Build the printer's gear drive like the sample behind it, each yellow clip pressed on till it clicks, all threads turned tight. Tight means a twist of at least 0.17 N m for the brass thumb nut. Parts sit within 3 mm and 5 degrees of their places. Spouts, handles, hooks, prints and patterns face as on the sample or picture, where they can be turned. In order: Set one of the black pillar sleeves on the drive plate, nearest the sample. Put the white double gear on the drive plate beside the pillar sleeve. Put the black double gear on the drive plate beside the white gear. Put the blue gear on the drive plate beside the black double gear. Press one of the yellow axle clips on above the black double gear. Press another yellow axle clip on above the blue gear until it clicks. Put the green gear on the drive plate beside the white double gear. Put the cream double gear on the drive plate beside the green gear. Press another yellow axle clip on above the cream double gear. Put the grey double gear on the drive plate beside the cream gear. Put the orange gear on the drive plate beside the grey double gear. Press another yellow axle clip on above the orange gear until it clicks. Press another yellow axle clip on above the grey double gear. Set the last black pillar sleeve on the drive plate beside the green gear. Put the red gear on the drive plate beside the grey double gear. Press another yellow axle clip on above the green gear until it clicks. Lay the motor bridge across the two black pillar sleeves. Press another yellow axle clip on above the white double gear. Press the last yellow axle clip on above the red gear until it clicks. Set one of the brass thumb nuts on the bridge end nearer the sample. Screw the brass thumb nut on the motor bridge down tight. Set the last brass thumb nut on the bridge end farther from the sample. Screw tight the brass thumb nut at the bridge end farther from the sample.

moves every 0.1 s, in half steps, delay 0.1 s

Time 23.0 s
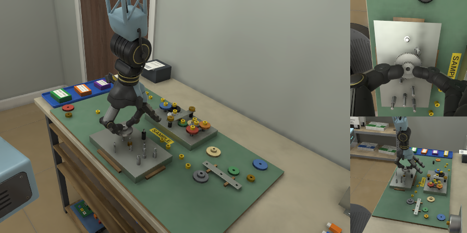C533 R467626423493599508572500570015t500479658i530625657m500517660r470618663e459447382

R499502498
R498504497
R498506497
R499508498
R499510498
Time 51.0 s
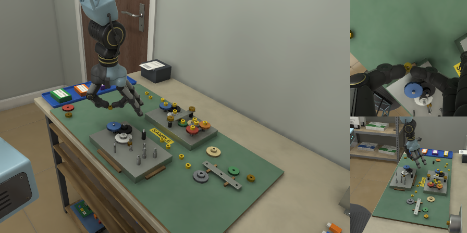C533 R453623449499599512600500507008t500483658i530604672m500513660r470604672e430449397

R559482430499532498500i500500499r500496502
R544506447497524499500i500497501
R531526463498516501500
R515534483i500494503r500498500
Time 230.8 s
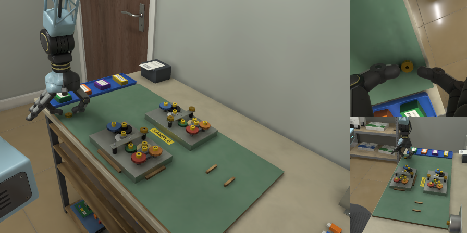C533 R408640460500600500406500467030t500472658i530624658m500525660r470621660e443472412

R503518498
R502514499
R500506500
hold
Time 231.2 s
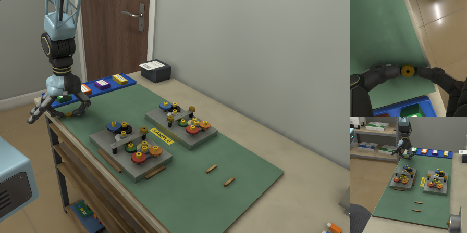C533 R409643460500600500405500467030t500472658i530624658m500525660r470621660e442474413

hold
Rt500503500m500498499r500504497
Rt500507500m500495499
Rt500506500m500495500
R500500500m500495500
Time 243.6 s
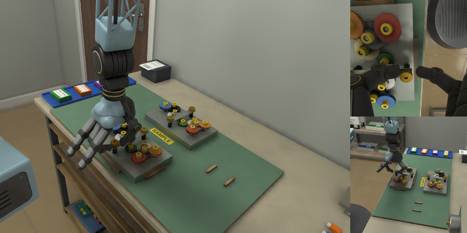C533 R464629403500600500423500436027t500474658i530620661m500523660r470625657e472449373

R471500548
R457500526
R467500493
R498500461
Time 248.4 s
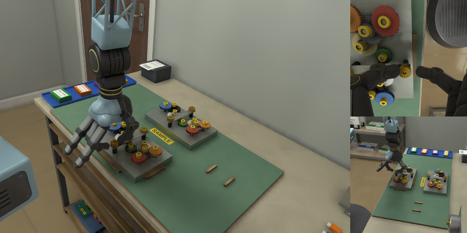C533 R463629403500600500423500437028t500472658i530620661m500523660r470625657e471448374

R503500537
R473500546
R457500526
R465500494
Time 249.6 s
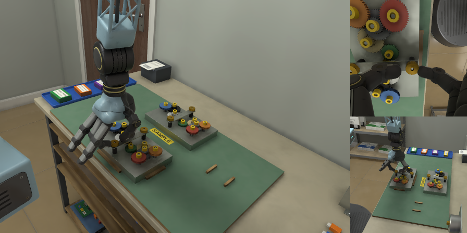C533 R461629409500600500423500437028t500475658i530620661m500525661r470625657e474450373

R499500462
R527498454
R542500473
R533500502
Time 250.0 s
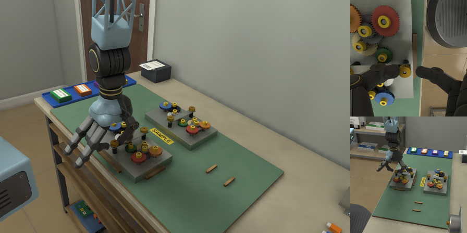C533 R463629403500600500423500437028t500473658i530620661m500523660r470625657e471448374

R503500537
R471500548
R459500525
R467500493
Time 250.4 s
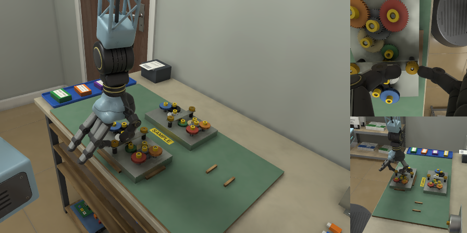C533 R461629409500600500423500437028t500475658i530620661m500525661r470625657e474450373

R498500461
R529500452
R542500473
R534500504
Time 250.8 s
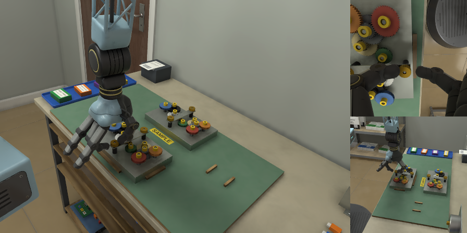C533 R463629403500600500423500437028t500473658i530620661m500523660r470625657e471448374

R504500538
R471500548
R457500526
R465500494
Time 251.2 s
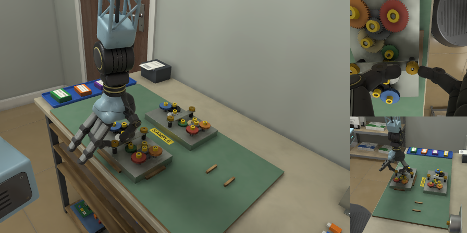C533 R462629409500600500423500437028t500475658i530620661m500525661r470625657e474450373

R498500461
R528500451
R542500473
R534500504
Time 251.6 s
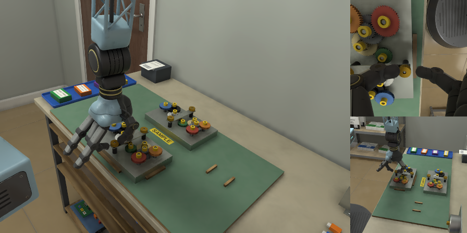C533 R461629404500600500423501436028t500472659i530620661m500523660r470625657e470448375

R503500537
R473500546
R459500525
R467500493
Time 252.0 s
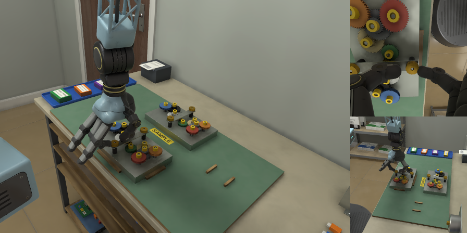C533 R462629409500600500423500437028t500475658i530620661m500525661r470625657e474450373

R496500462
R527500454
R542502473t500502499
R535500503t500503499
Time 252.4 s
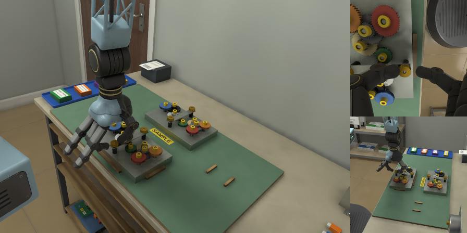C533 R463629403500600500423500436028t500472658i530620661m500523660r470625657e470448375

R503500537
R471500548
R457500526
R465500494e475494516
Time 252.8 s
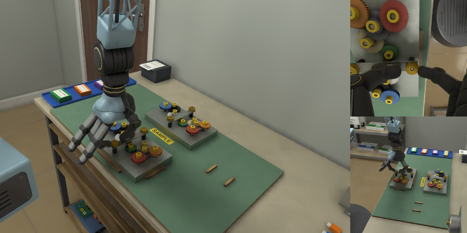C533 R462629409500600500423500437028t500474658i530620661m500525661r470625657e474450373

R498500461e489490495
R527500454e506490480
R526500478e515500483
R505500508e516506495
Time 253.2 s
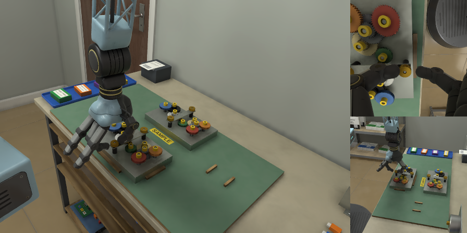C533 R462629403500600500423500436028t500472658i530620661m500523660r470625657e471449374

R497500521e508506502
R498500511e504504502
hold
hold
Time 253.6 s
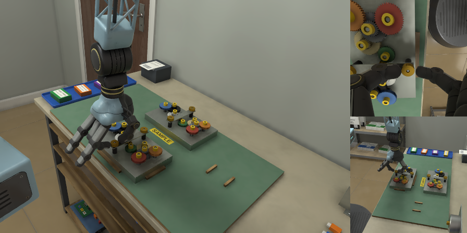C533 R462629406500600500423500437026t500474658i530620661m500523660r470625657e474450373

R499500503t500501500m500498500
Rt500504500m500495500
Rm500495500
Rt500504500m500495500
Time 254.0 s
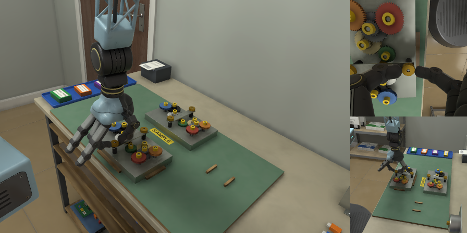C533 R462629406500600500423500437021t500476658i530620661m500520660r470625657e474450373

Rt500501500m500500499
Rt500504497i500503498m500491495r500497503
Rt500509494i500499501m500482490r500493506
Rt500513492i500495504m500476486r500493506
Ri500492506r500492506
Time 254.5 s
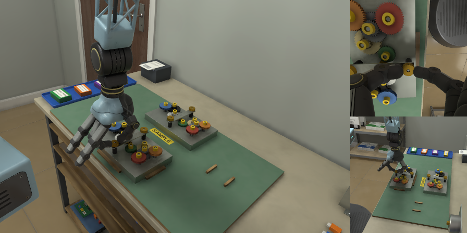C533 R462629406500600500423500437016t500479657i530622660m500518659r470622659e474450373

Rt500514493i500492506m500476487r500492506
Ri500508493r500508493
Rr500512490
Ri500510491
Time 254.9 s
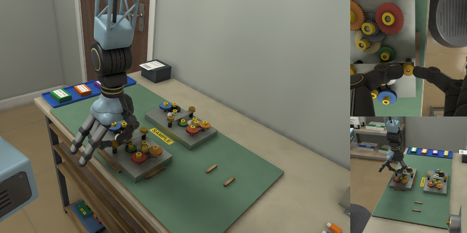C533 R462629406500600500423500436016t500479657i530614666m500518660r470614665e474450373

Ri500505495
Rm500476486
hold
hold
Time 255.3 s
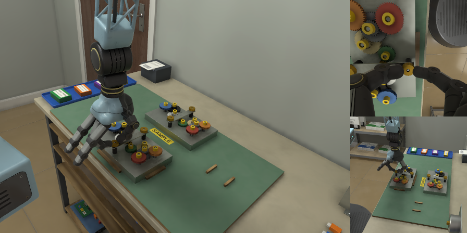C533 R462629406500600500423500436016t500479658i530626655m500518660r470626655e474450373

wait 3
R500502500500514500500
R500502500500530500500
R500502500500538500500
R500502500500538500500
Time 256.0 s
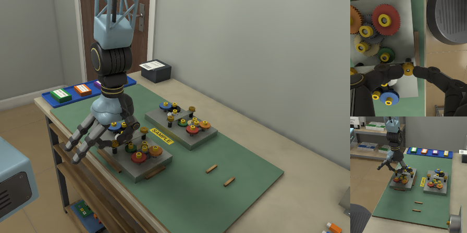C533 R462629406500600500417500444016t500479658i530626655m500518660r470626655e472449374

R500502500498538501500
R500502500498538501500
R500502500500538500500
R500502500500538500500
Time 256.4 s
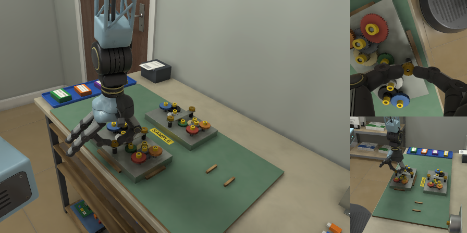C533 R462629406500600500405500468016t500479657i530626655m500518660r470626655e470449375

R500502500500538500500
R500502500500538500500
R500502500500538500500
R500502500500536500500
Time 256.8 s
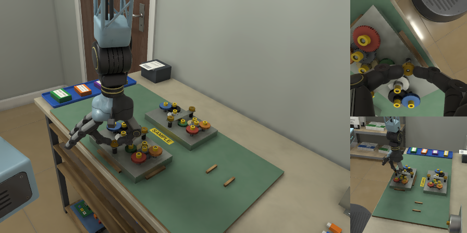C533 R462629406500600500400500494016t500479658i530626655m500518660r470626655e466448378

R500502500500522500500
R500502500500510500500
hold
hold
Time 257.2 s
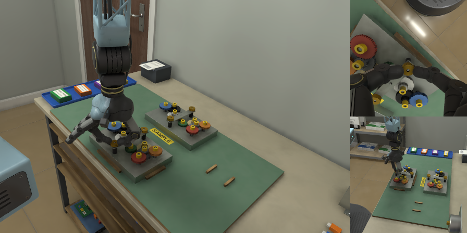C533 R462629406500600500401500510016t500479658i530626655m500517660r470626655e464447379

R500502500500500500500t500507497m500487494
R500500500t500501500m500499500
Rt500499500m500501500
R500498500
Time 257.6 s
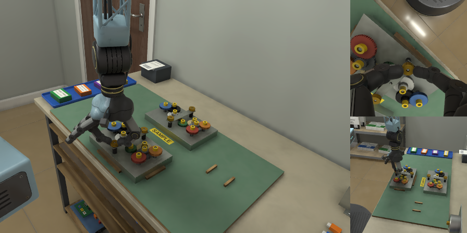C533 R462629406500600500401500510017t500478658i530626655m500518661r470626655e464447379

R500490500t500499499m500500499
R499478498t500499500m500501500
R501462497t500495500m500505500
R502446499t500492500i500499501m500508500r500499501
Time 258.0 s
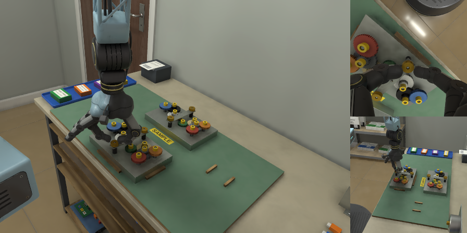C533 R462626406500600500401500511020t500477658i530626655m500520660r470626655e464446376

R502432499t500490500m500511500
R499424498t500489501m500511500
R499422498t500488507m500511505r500499501
R500424500t500488512m500511510
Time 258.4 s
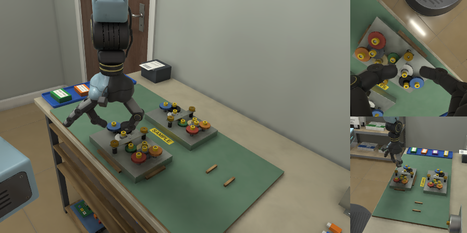C533 R462611406501600500401501511043t500466658i530625656m500532661r470625656e465437362

R500434500t500489514m500511514
R500448500t500490512m500510512
R500464500t500490507m500510507
R500478500t500490503m500510503
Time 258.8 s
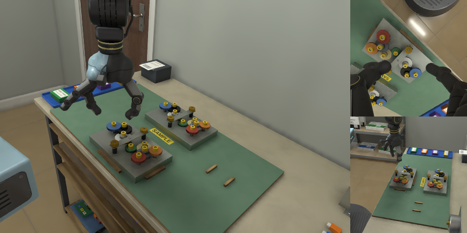C533 R462599406501600500401501511072t500452674i530625656m500547676r470625657e462430348

R498490501
hold
Rt500498499
Rt500499500
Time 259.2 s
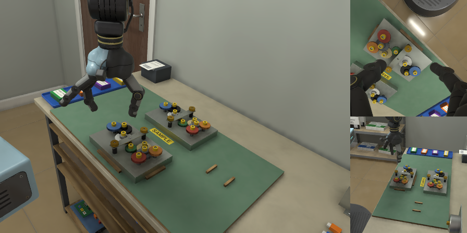C533 R462597406500600500401500511089t500443676i530625656m500555678r470625657e461429346

hold
hold
hold
hold
